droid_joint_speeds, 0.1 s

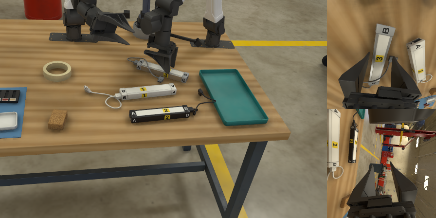R joints 15 -16 145 -31 68 71, 405 -98 204, 78 61 -14, -6 29 96, 44. L joints 50 18 104 53 96 -66, 326 73 38, 14 0 -99, 89 -43 12, 60. Camera 1529 -187 815, -77 16 -62, 12 99 12

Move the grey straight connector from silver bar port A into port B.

[0.00, 0.00, 0.00, 0.00, 0.00, 0.00, 0.41, 0.00, 0.22, 0.00, -0.05, -0.02, 0.00, 0.19]
